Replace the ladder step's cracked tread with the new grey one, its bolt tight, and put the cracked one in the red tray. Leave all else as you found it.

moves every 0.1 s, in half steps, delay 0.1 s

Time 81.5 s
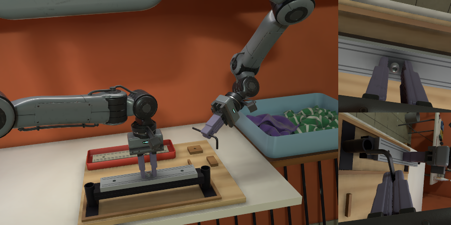C520 R520604472432550446461413468005e576509464 L477623450500600500408500462022e403551400

L500500500500390500500
L500500500500392500500
L500500500502392499500e510500493
L500500500502392499500
L498500501500392500500
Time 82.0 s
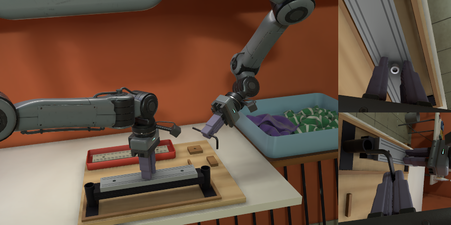C520 R520604472432550446461413468005e576509464 L476623450501600500487500401022e406550397

L501500502500392500500
L501500502501398502500
L500500500500436503500
hold
hold
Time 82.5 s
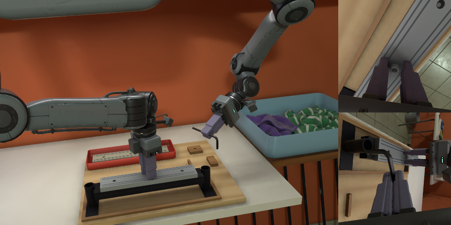C520 R520604472432550446461413468005e576509464 L477623450500600500554500416022e412550395

L497500500500502500478
hold
L500500500
hold
hold
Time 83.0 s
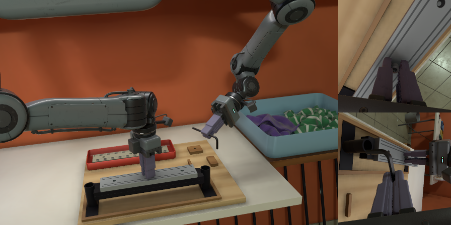C520 R520604472432550446461413468005e576509464 L476623450500600500554500416012e412550395

hold
L501500502502506499500
L501500502502546499500
L501500502500588500500
L501500502500606500500
L501500502502610499500
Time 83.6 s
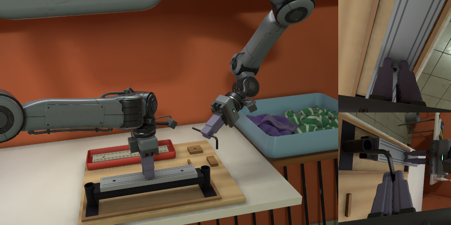C520 R520604472432550446461413468005e576509464 L476623450500600500512500401012e408550396

L501500502500612500500
L501500502500612500500
L501500502502610499500
L501500502502610499500
L500500500502610499500
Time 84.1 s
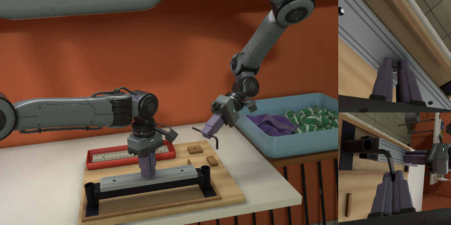C520 R520604472432550446461413468005e576509464 L476623450500600500420500440012e404551399

L500500500500610500500e487500527
L500500500501612502500
L500500500501612502500
L500500500500610500500
L498500501500610500500
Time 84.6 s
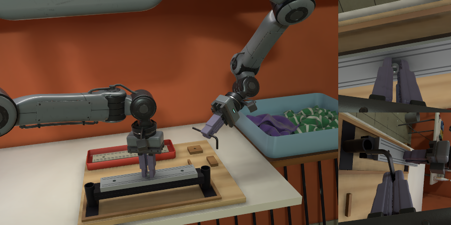C520 R520604473432550446461413468005e576509464 L477623450500600500408500539012e402550406

L500500503500610500500
L500500503500610500500
L500500503502610499500
L500500503502610499500
L500500503503610500500
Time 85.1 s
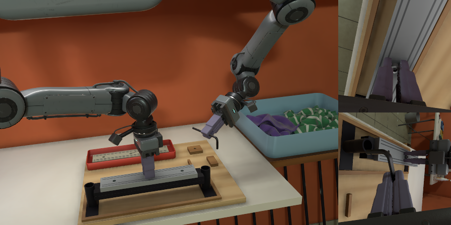C520 R520604472432550446461413468005e576509464 L477623450501600500488500599012e403548418

L500500503503610500500e499476573
L500500503501610502500
L500500503501610502500
L500500503502610499500
L500500503502610499500
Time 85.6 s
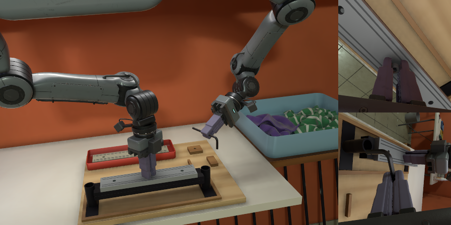C520 R520604472432550446461413468005e576509464 L476623450500600500580500560012e403541436

L500500503503610500500
L501500502503610500500
L501500502501612502500
L501500502500610500500
L501500502500610500500
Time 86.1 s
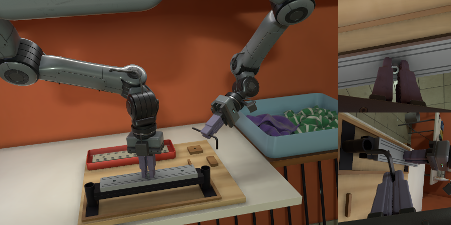C520 R520604472432550446461413468005e576509464 L476623450500600500592500461012e405531450

L501500502500602500510
L501500502500564500500
L501500502500524500500
hold
hold
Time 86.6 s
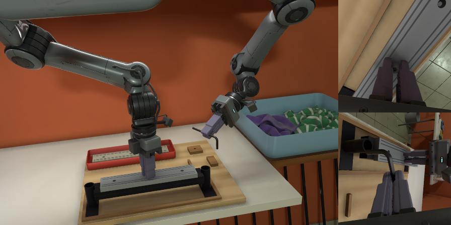C520 R520604472432550446461413468005e576509464 L476623450500600500553500416020e408526455

hold
hold
hold
L500500500500456500500
L500500500500412500500
L500500500500398500500
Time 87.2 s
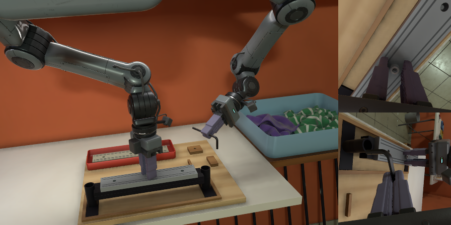C520 R520604473432550446461413468005e576509464 L477623450500600500572500430022e406529452

L500500500500396500500
L500500500500396500500e487536452
L497502500500398500500
L500500500500398500500
L501500502501396502500
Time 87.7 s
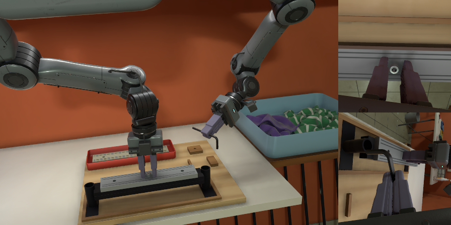C520 R520604472432550446461413468005e576509464 L476623450500600499599500511022e403537443

L500500500501398502500
L500500500502398499500
L500500500502398499500
L500500500500398500500
L502500499500396500500
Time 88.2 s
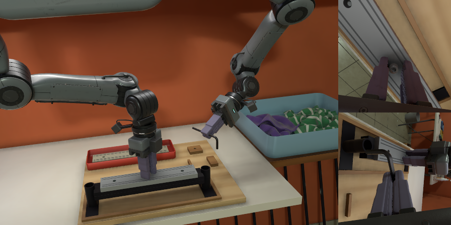C520 R520604472432550446461413468005e576509464 L476623450500600500537500593022e403546425

L500500500500396500500
L500500500500398500500
L500500500500400500500
L500500500502400499500
L500500500503398500500
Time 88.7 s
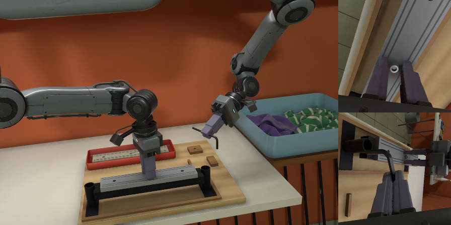C520 R520604472432550446461413468005e576509464 L477623450500600499442500582022e402550410

L500500500500398500500
L500500500500398500500
L500500500500398500500
L501498502502398499500
L500500500503398500500
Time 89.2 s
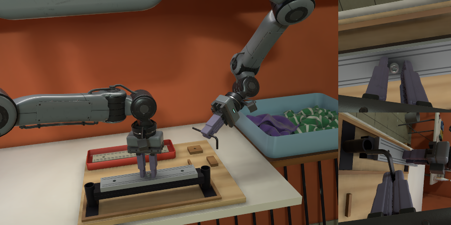C520 R520604472432550446461413468005e576509464 L477623450500600499400500497022e402551402

L498500501501398502500
L500500500500398500500
L502500499500398500500
L500500500500398500500
L501498502502398499500
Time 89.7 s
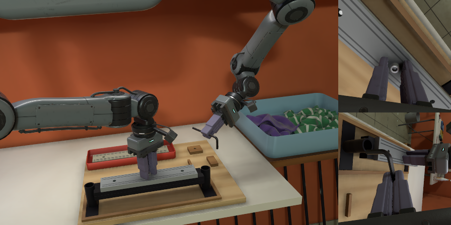C520 R520604472432550446461413468005e576509464 L476623450500600500448500415022e405550398

L500500500500398500500e511500495
L500500500500398500500
L498500501501398502500
L502500499500398500500
L501500502500398500500
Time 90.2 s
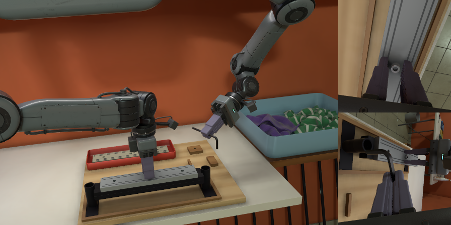C520 R520604472432550446461413468005e576509464 L476623450500600500542500409022e411550395

L500500500501406502500
L500500500501442502500
L499500498498480501500
hold
L500500503500502500478
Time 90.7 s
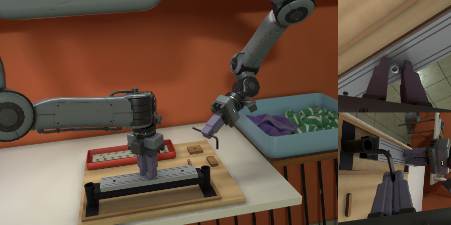C520 R520604472432550446461413468005e576509464 L476623450500600500584500446022e416549394

R500500500
hold
hold
hold
L500498500
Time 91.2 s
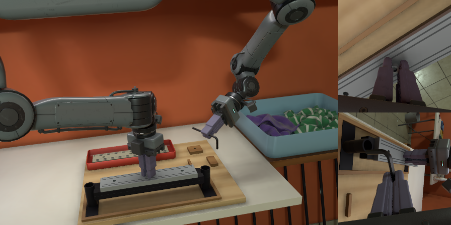C520 R520604472432550446461413468005e576509464 L476623450500600500583500445012e416549394

L500498500500508500500
L500498500500546500500
L500500500500588500500
L500500500502606499500
L500500500502610499500
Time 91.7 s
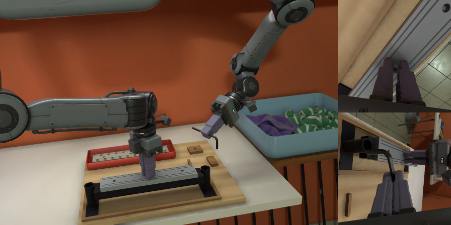C520 R520604473432550446461413468005e576509464 L476623450500600500543500409012e411550395

L500500500501610502500
L498500501501610502500
L498500501500612500500
L498500501500612500500
L500500503500610500500
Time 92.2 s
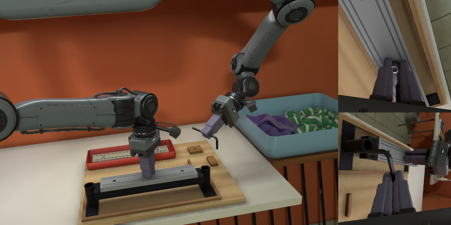C520 R520604472432550446461413468005e576509464 L476623450500600500442500418012e405551398

L501500502500610500500
L501500502502610499500e485500523
L501500502502610499500
L500500503503610500500
L500500503501610502500
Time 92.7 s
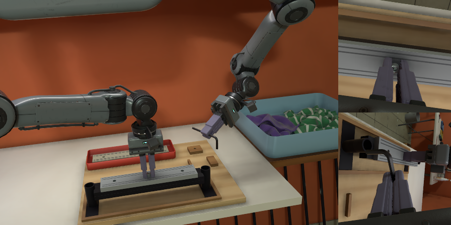C520 R520604472432550446461413468005e576509464 L476623450500600500400500508012e402551404

L500500503500610500500
L500500503500610500500
L501500502502610499500
L501500502502612499500
L501500502500612500500
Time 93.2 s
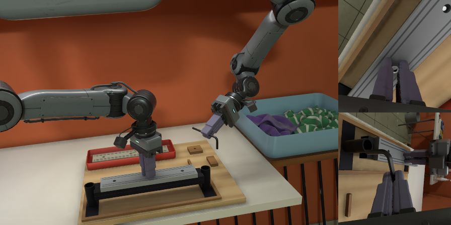C520 R520604472432550446461413468005e576509464 L476623450500600500458500591012e402549413

L501500502501610502500e502484563
L501500502503610500500
L501500502502610499500
L501500502500610500500
L501500502500610500500
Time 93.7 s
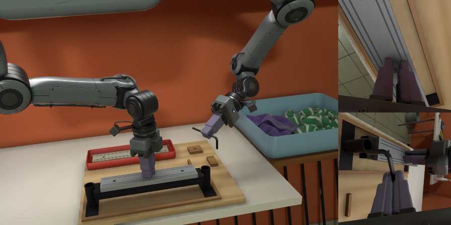C520 R520604472432550446461413468005e576509464 L476623450500600500557500582012e403544430

L501500502500610500500
L501500502502612499500
L501500502502612499500
L501500502500610500500
L501500502500610500500
